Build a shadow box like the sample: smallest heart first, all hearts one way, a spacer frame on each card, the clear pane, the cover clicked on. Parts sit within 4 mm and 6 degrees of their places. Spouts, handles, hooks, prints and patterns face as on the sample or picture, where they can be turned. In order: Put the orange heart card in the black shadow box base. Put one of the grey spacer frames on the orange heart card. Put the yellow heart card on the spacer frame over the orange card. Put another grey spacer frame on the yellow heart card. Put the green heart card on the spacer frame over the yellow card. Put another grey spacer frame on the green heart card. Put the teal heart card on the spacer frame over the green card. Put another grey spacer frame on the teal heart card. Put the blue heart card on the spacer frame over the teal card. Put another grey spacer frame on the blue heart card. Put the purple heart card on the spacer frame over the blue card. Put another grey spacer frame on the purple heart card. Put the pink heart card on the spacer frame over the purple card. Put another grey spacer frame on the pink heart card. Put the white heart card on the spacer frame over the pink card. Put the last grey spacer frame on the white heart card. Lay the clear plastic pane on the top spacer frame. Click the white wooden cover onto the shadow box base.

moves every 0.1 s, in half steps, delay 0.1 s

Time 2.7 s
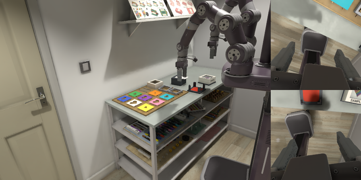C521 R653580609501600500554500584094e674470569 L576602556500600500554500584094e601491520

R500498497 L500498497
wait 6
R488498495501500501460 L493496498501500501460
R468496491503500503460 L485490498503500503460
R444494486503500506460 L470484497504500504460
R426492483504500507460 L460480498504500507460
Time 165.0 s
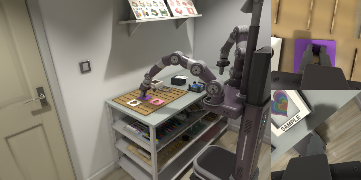C521 R693633652498600510598500522000e693532592 L500653606472591531574500567017e566565557

L478498524
L478498524
L479498522
L484500518
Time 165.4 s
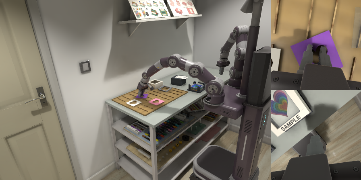C521 R693633652498600510598500522000e693532592 L496653611472591531574500567017e563571560

L490500512
L498500503502500501500
L505498496
L508498491
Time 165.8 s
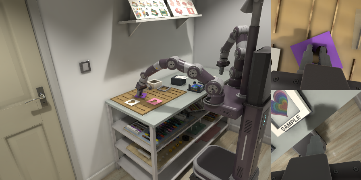C521 R693633652498600510598500522000e693532592 L494653614472591531574500567017e563572560

L508498491
hold
hold
L501498498
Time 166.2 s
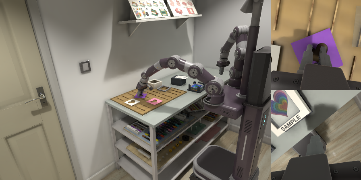C521 R693633652498600510598500522000e693532592 L495653612472591532574500567017e563571560

hold
hold
hold
L503496499
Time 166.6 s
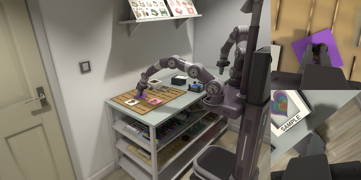C521 R693633652498600510598500522000e693532592 L495653612472591532574500567017e563571560

hold
hold
L503498499
hold
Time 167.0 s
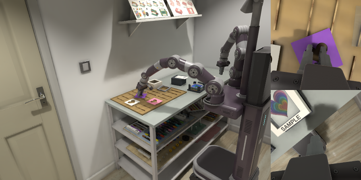C521 R693633652498600510598500522000e693532592 L495653612472591532574500567017e564570560

hold
hold
hold
hold
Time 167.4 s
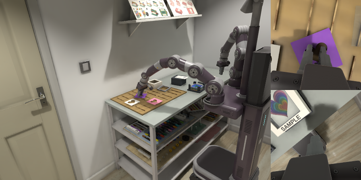C521 R693633652498600510598500522000e693532592 L495653612472591532574500567017e564570560

hold
hold
L501498498500494500500
L500498500500490500500
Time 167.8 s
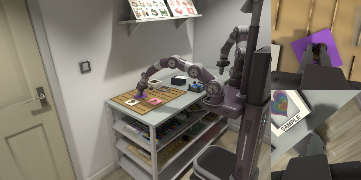C521 R693633652498600510598500522000e693532592 L495653612472591531574500567017e564570560

L500498500500480500500
L497498501500472500500
L497498501500466500500
L497498501500464500500
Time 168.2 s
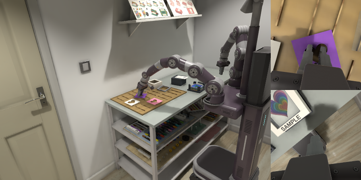C521 R693633652498600510598500522000e693532592 L495653613467591526562500578017e565571562

L499498502500464500500
L500498500499466502500
L500498500499470502500
L500500500500476500500
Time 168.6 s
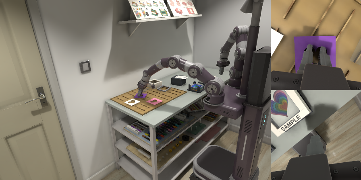C521 R693633652498600510598500522000e693532592 L494653613461591517541500591017e566572565

L498500499500482500500
L498498499500488500500
L501498498500492500500
hold
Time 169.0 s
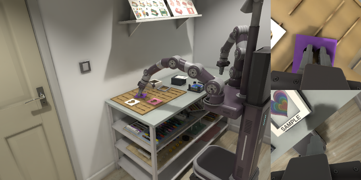C521 R693633652498600510598500522000e693532592 L494653613460591512530500596017e566573566

L503498499500498500500
hold
hold
hold
